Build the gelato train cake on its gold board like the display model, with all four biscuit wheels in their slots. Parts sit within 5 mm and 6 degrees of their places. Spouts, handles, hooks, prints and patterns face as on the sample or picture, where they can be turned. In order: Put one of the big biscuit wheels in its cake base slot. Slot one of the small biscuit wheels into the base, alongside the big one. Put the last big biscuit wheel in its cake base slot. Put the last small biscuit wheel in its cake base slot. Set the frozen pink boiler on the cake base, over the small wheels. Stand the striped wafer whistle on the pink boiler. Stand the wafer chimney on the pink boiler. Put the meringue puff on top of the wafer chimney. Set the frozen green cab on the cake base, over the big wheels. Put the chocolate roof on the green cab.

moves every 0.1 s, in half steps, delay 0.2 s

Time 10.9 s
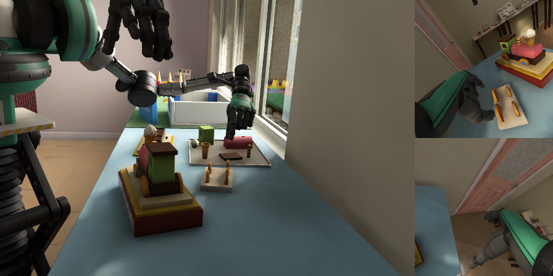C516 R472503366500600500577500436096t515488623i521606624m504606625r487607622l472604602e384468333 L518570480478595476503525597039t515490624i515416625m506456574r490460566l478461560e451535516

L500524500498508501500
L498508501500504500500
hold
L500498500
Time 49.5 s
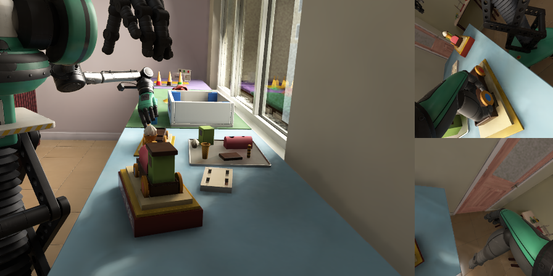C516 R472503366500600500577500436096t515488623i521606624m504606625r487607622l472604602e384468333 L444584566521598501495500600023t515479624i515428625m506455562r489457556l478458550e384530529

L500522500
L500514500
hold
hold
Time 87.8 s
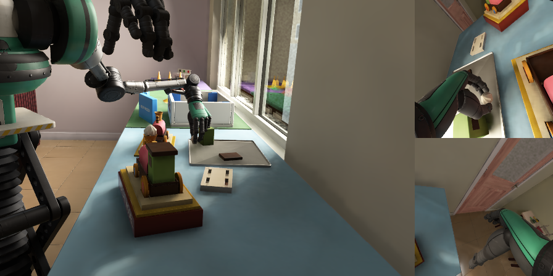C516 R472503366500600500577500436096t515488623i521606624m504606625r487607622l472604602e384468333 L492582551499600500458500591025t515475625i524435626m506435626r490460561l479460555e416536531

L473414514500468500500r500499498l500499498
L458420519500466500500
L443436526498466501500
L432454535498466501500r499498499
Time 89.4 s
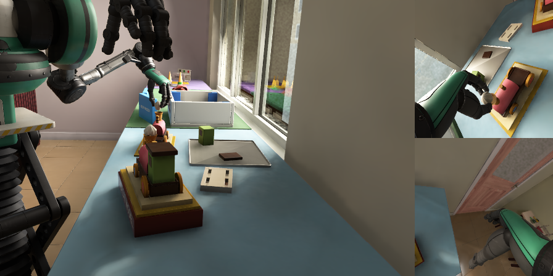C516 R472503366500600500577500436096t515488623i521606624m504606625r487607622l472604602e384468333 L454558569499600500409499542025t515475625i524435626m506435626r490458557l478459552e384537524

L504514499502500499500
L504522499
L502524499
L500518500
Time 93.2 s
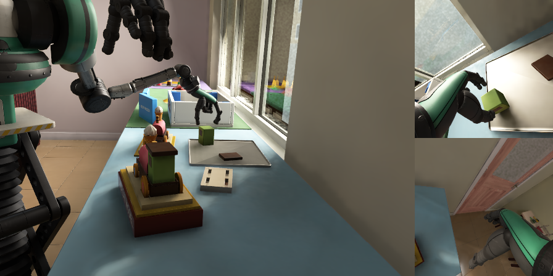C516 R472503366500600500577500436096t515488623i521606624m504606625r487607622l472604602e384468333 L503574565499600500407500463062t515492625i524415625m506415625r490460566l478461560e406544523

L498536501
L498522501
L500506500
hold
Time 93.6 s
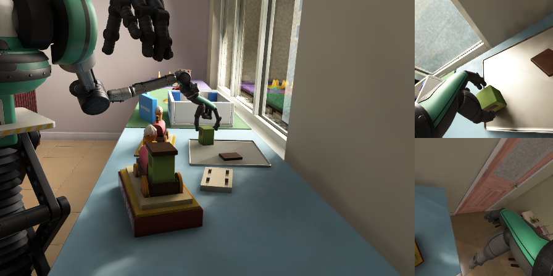C516 R472503366500600500577500436096t515488623i521606624m504606625r487607622l472604602e384468333 L502581566499600500407499462062t515492625i524415625m506415625r490460566l478461560e406546522

hold
Lt500495500i500506500m500505500
Lt500490500i500512500m500511500
Lt500489500i500513500m500512500
Lt500489500i500505500m500506500
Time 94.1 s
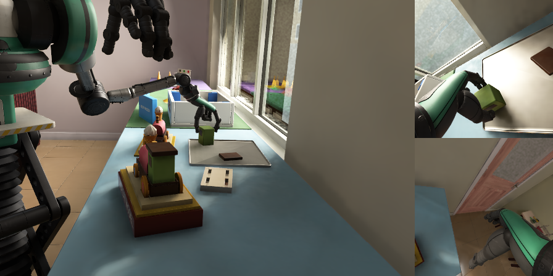C516 R472503366500600500577500436096t515488623i521606624m504606625r487607622l472604602e384468333 L503581566499600500407499462048t515486625i524423625m506422625r490460566l478461560e406546522

Lt500501500i499500500m500499500
Lt500496499i499501500m500501499r500500499l500500499
Lt501492498i499505499m500504498r500500497l501500497
Lt501489498i500506499m500506498
L500492500500502500500m500505499r500500497
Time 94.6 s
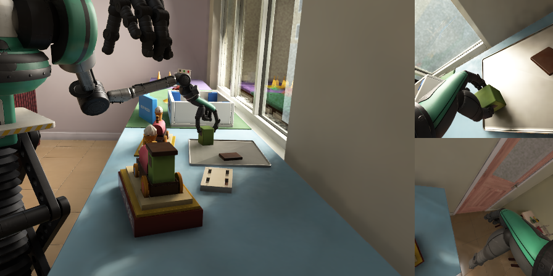C516 R472503366500600500577500436096t515488623i521606624m504606625r487607622l472604602e384468333 L503581566499600500407499462044t515484624i524424625m506424625r490460565l478461559e406546522

L500476500t500489498i500507499m500506499r500500497l501500498
L497454497500504500500l501500498
L490432495500508500500r500500497l500500498
L480418490500512500500t501489499r500500497l500500498e485476522
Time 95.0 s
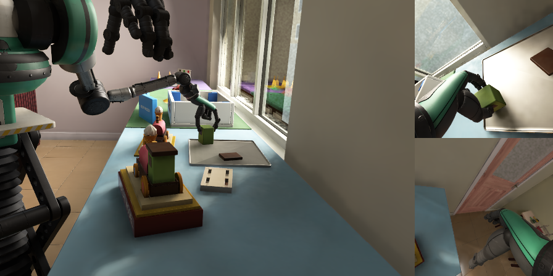C516 R472503366500600500577500436096t515488623i521606624m504606625r487607622l472604602e384468333 L503578565499600500407499464043t515483624i524425625m506425625r490460562l479461556e406545523

L466412482500514500500
L448420472501514502500r500499497l500499498
L431438461500514500500
L418458454498516501500
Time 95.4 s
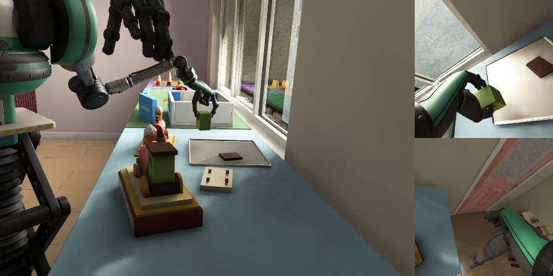C516 R472503366500600500577500436096t515488623i521606624m504606625r487607622l472604602e384468333 L495558562499600501404499473043t515483624i524426625m506425625r490460558l479460553e400541526

L411476453498516501500r500499499l500499499
L409490451499514503500
L408498450499514503500
L411504451498514501500r499499499l500499499
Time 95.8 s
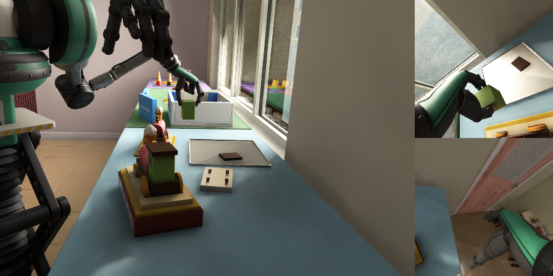C516 R472503366500600500577500436096t515488623i521606624m504606625r487607622l472604602e384468333 L477552552499600501401500484043t515483624i524426625m506425625r490459557l478459552e386542519

L416508453498514501500e446520430
L431512461498512501500e477534428
L450518473498510501500e497536437
L471518483e504524458
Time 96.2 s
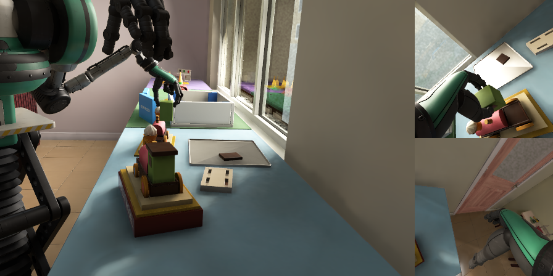C516 R472503366500600500577500436096t515488623i521606624m504606625r487607622l472604602e384468333 L461553543500600501400500493043t515483624i524426625m506425625r490458556l478458551e374547505

L487510494499502503500e504512482
L497502499
hold
hold
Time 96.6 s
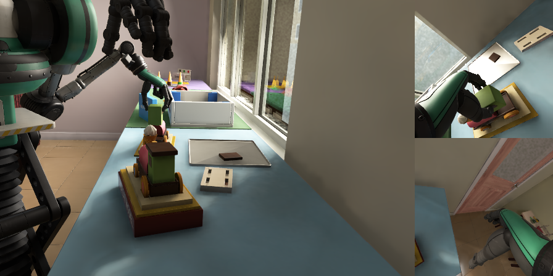C516 R472502366500600500577500436096t515488623i521606624m504606625r487607622l472604602e384468333 L456556540499600501400499496043t515483624i524426625m506425625r489458556l478458551e375550499

hold
L500512500e510514486
L500528500e523526469
L499538498e528530458
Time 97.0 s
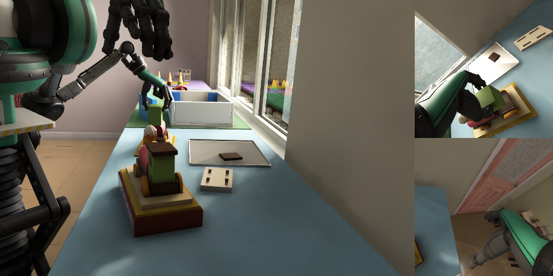C516 R472503366500600500577500436096t515488623i521606624m504606625r487607622l472604602e384468333 L456558540499600500400499496043t515483624i524426625m506425625r489458556l478458551e376551498

L499542498500498500500e525528457
L499536498e522522465
L500528500e517516475
L500522500e514512480
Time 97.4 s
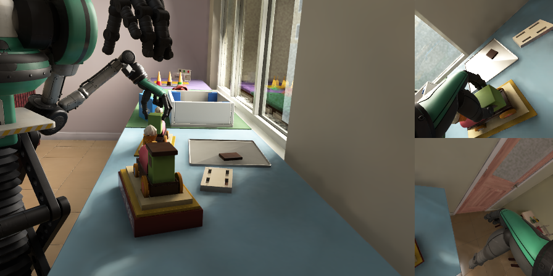C516 R472503366500600500577500436096t515488623i521606624m504606625r487607622l472604602e384468333 L456566540499600500400499496043t515483624i524426625m506425625r489458556l478458551e381557489

L500522500e514510480
L500512500
hold
hold
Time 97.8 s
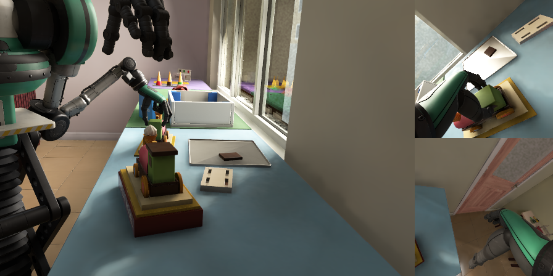C516 R472502366500600500577500436096t515488623i521606624m504606625r487607622l472604602e384468333 L456570540499600500400499496043t515483624i524426625m506425625r489458556l478458551e384559486

hold
Lt501491499i499504500m500504500r500499500e508504497
L500498500t500497500i500501500m500501500
Lt500501500i500499500m500499500r500501500e511504496
Lt500501500i500499500r500501500
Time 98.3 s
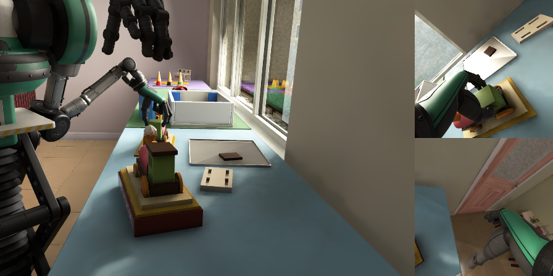C516 R472503366500600500577500436096t515488623i521606624m504606625r487607622l472604602e384468333 L456570540499600500400499496044t515484625i524425625m507425625r490457556l478458551e385560485

Lt500502500i500498500m500498500
Lt500502500i500498500m500498500
Lt500505500i500494500m500494500r500500501l500501501
L500496500t500510500i500489500m500489500r500502503
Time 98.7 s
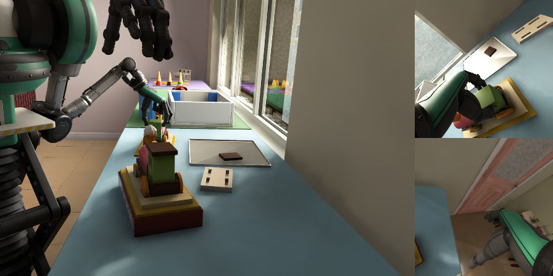C516 R472503366500600500577500436096t515488623i521606624m504606625r487607622l472604602e384468333 L456570540499600500400499496048t515486625i524423625m507423625r490458556l478458551e386560485

L500482500i500489500m500490500r500501506l500501504e517506505
L504468499500502500500t500505500m500493500r500501504l501502506e537512508
L521462495500514500500r500500503e560514521
L541462490500524500500r500500502l501500503e546500545
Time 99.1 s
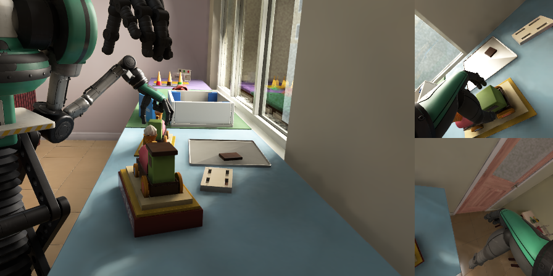C516 R472503366500600500577500436096t515488623i521606624m504606625r487607622l472604602e384468333 L456565540499600500400499497069t515495625i524412625m507412625r490460561l478460556e389561486

L563468486500532500500r500500502l500500502e511482574
L577478484498536501500r500500502e495468589
L583488482498538501500r500500502e503462588
L586492480499538498500r500500502l501500501e523464577
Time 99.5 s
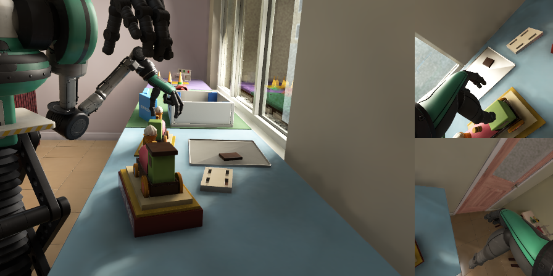C516 R472502366500600500577500436096t515488623i521606624m504606625r487607622l472604602e384468333 L471559536498600500402498522069t515495625i524411625m507411625r490460564l478460558e395558500

L588496480499538498500r500500502e545474563
L588498480499538498500e564480550
L586500480499536498500
L586504480499536498500
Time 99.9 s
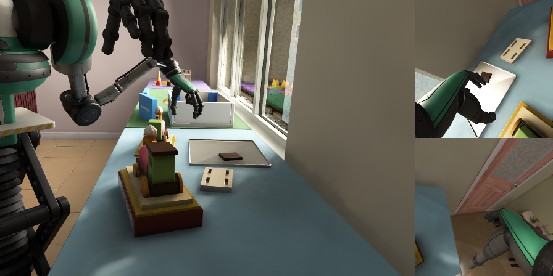C516 R472503366500600500577500436096t515488623i521606624m504606625r487607622l472604602e384468333 L490559532498600500413499549069t515495625i524411625m507411625r490460566l479460559e404552514

L584510481499538498500
L583516482499538498500
L581526482499536498500l500501500
L576536482499536498500
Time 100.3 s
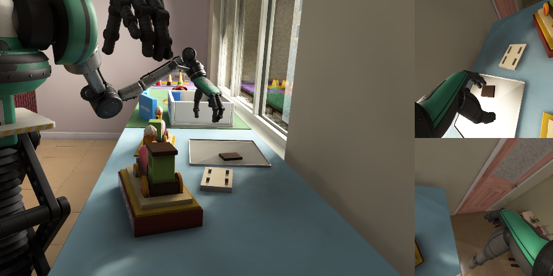C516 R472502366500600500577500436096t515488623i521606624m504606625r487607622l472604602e384468333 L508562528498600500430499571069t515495625i524411625m507411625r490460566l479460559e420546521

L567552485501536497500
L557562486501536497500
L539570491499536498500
L525572493499534498500
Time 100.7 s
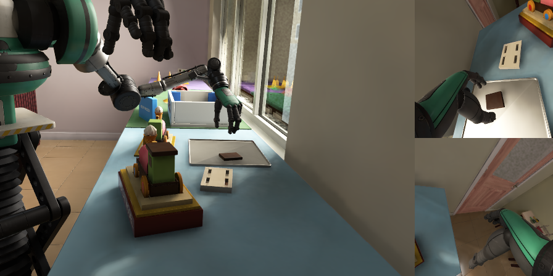C516 R472503366500600500577500436096t515488623i521606624m504606625r487607622l472604602e384468333 L521574524498600500452499588069t515495625i524411625m507411625r490460566l479461559e435540522

L514562497499526498500
L506544498499518498500
L500524500499510498500
hold
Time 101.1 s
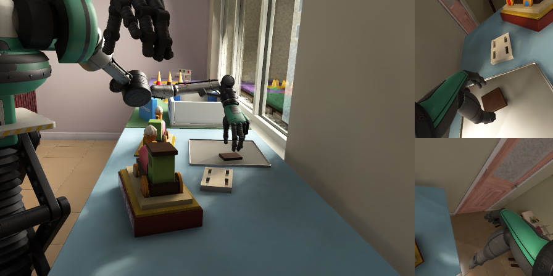C516 R472503366500600500577500436096t515488623i521606624m504606625r487607622l472604602e384468333 L524585524499600500468500595069t515495625i524411625m507411625r490460566l479461559e443537521

hold
hold
L502510499503500501500
L502522499
L502528499
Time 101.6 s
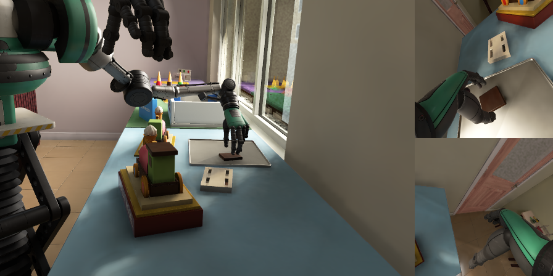C516 R472503366500600500577500436096t515488623i521606624m504606625r487607622l472604602e384468333 L524586524499600500469500595069t515495625i524411625m507411625r490460566l479461559e443537520

L500528500
L500516500
hold
L500500500
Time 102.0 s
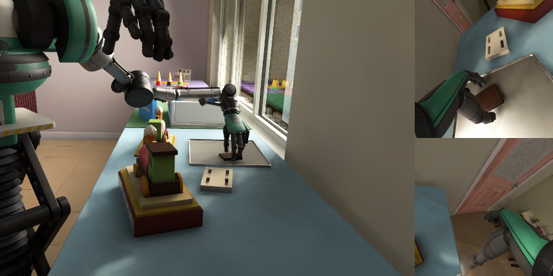C516 R472503366500600500577500436096t515488623i521606624m504606625r487607622l472604602e384468333 L524592524498600501469499595069t515495625i524411625m507411625r490460566l479461559e444537519

hold
Lt500498500i499503500m500503500
Lt500493500i499508500m500508500
Lt500489500i500512500m500512500
Lt500489500i500512500m500512500
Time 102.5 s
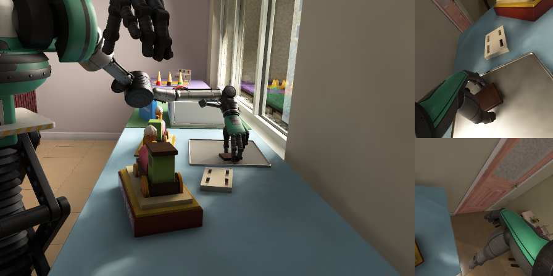C516 R472503366500600500577500436096t515488623i521606624m504606625r487607622l472604602e384468333 L524592524499600500469499595060t515492625i523416625m507416625r490460566l479461559e444537519

Lt500491500i500505500m500505500
Lt500498500i499500500m499500500
Lt501494499i500501499m500501499r500499498l500499498
Lr500500497l501500497
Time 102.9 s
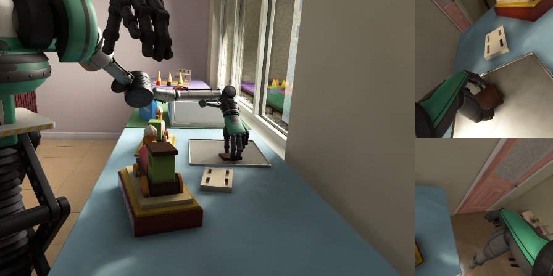C516 R472503366500600500577500436096t515488623i521606624m504606625r487607622l472604602e384468333 L524592524499600500469499595052t515488625i523421626m506421625r490460566l479461559e444537519

L500496500t500493499i500505499m500504499l501499497
L500484500500496500500m500505500r500500497l501499497
L498470501500492500500r500500497
L494452500500484500500l500500498
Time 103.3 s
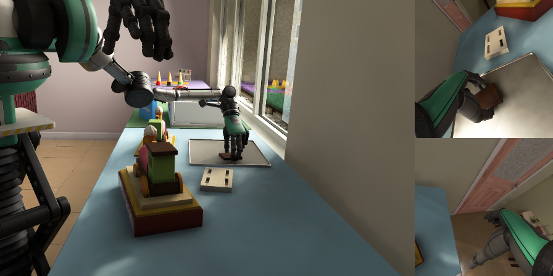C516 R472503366500600500577500436096t515488623i521606624m504606625r487607622l472604602e384468333 L524590524499600501467499595050t515487624i524422625m507422625r490460562l479460556e444537520

L490434501500474500500t500493499i500504500r500500497l500500498
L482422504500468500500
L470418506500464500500
L458422508500464500500r500499499l500499499
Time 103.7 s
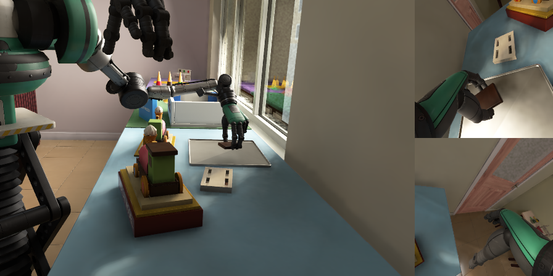C516 R472503366500600500577500436096t515488623i521606624m504606625r487607622l472604602e384468333 L521576524499600501449499586049t515487624i524422625m507422626r490460559l479460553e437540522

L447430512500464500500
L435442514500464500500
L425456516498464501500t501493500r500499499
L419468518499464503500
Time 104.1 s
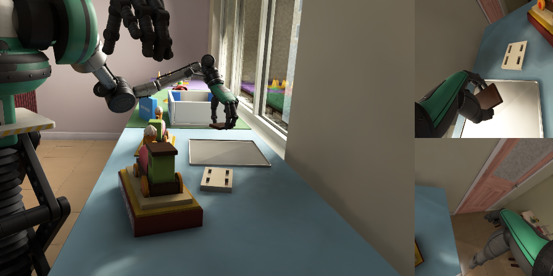C516 R472503366500600500577500436096t515488623i521606624m504606625r487607622l472604602e384468333 L509561527500600501427499569049t515487624i524422625m507422626r490459558l478459553e424544522

L416478519499464503500
L414490520500466500500
L412496520500466500500
L412500520499464503500
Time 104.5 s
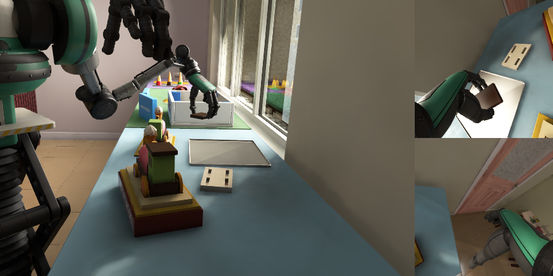C516 R472503366500600500577500436096t515488623i521606624m504606625r487607622l472604602e384468333 L491557532500600500412500547049t515487624i524422625m507422626r490458558l478459552e408550517

L412502520499464503500
L413504518501464502500
L414506520500466500500
L417506518498468501500e455514439
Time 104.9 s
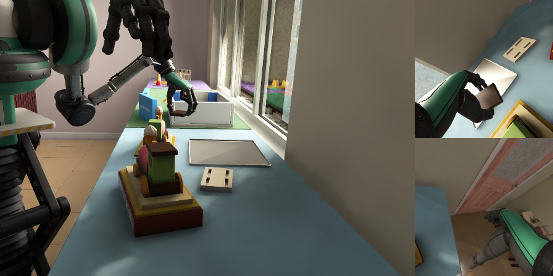C516 R472503366500600500577500436096t515488623i521606624m504606625r487607622l472604602e384468333 L474558536499600500403499524049t515487624i524422625m507422626r490458558l478459552e392554508

L426508518498470501500e485524433
L443514514501474502500e506526439
L463518509501482502500e513522451
L482512502499492503500e510512473
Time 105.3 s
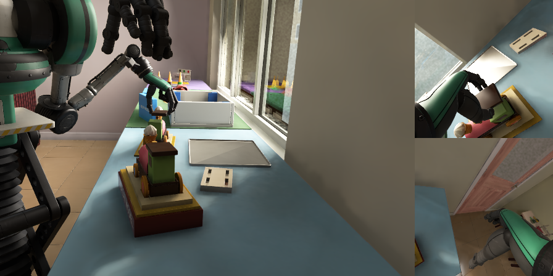C516 R472503366500600500577500436096t515488623i521606624m504606625r487607622l472604602e384468333 L457560540500600500400500499049t515487624i524422625m507422626r490458558l478459552e386558494

hold
L501500502500500500500
hold
hold
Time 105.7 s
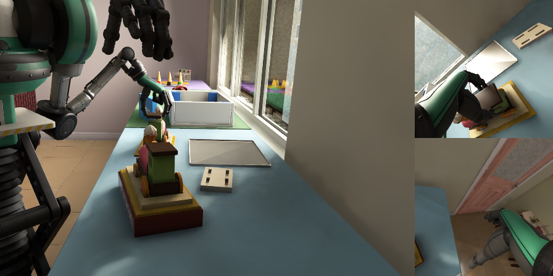C516 R472502366500600500577500436096t515488623i521606624m504606625r487607622l472604602e384468333 L455561540499600499400499497049t515487624i524422625m507422626r490458558l478459552e388559490

L504504499504500501500e506506492
L506510500506500500500e513510483
L504516501e514510478
L500518500502500499500e512508479
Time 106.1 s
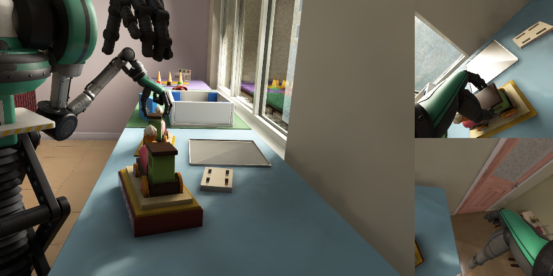C516 R472503366500600500577500436096t515488623i521606624m504606625r487607622l472604602e384468333 L456563540500600502400500497049t515487624i524422625m507422626r490458558l478459552e389560488

Le508506487
hold
L500500500
hold
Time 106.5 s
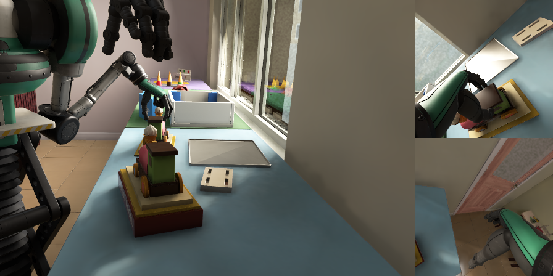C516 R472503366500600500577500436096t515488623i521606624m504606625r487607622l472604602e384468333 L456565540500600503400500497049t515487624i524422625m507422626r490458558l478459552e391562486

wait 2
L501500502t500496500i500502500m500502499e508502497
L501498502t501500500i500501500m500501500e516504497
Lt500501500i500499500m500499500e520506495
Lt500502500i500498500m500498500e519506493
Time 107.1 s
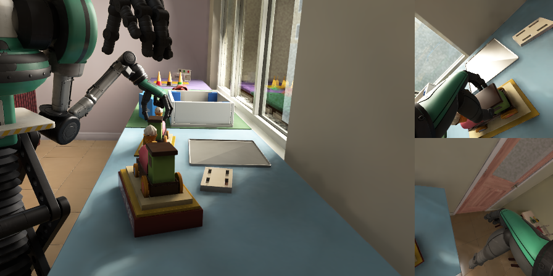C516 R472502366500600500577500436096t515488623i521606624m504606625r487607622l472604602e384468333 L456564540500600503400500497051t516488624i524422625m507422625r490458558l478459552e392562485

L500498500t500502500i500497500m500497500e519506493
Lt500502500i500497500m500497500e519506493
Lt500507500i500491500m500491500r500500502l500501502
L500498500t500512500i500487500m500486500l501502503
